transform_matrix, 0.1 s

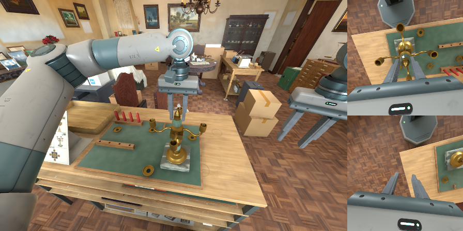R 417 -378 1148, 0 0 -100, 49 87 0, 46. L 521 2 1152, 1 0 -100, 11 99 0, 38. Base. Camera 142 2 1445, 80 3 -60, 4 -100 0
right matrix: -0.874 0.486 -0.002 0.417 0.486 0.874 -0.001 -0.378 0.001 -0.002 -1.000 1.148; gripper: 0.046
left matrix: -0.994 0.107 0.006 0.521 0.107 0.994 -0.002 0.002 -0.006 -0.001 -1.000 1.152; gripper: 0.038
base: 0.000 0.000 0.000

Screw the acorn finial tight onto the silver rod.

left matrix: -0.863 -0.506 -0.003 0.522 -0.506 0.863 0.000 0.002 0.003 0.002 -1.000 1.153
